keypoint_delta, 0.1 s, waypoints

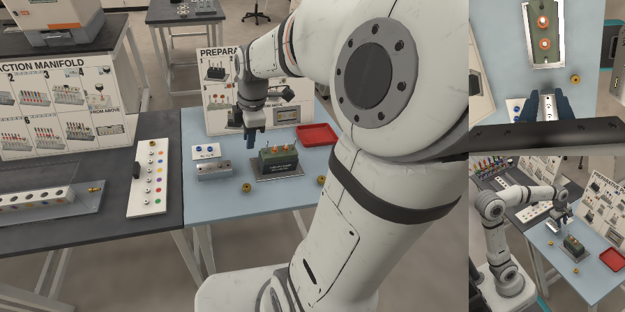R 41 436 456, 0 100 1, 18 1 -98, 27. Camera 1423, 0 74 67, 100 0 0

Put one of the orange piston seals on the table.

R529496505502499500502499500
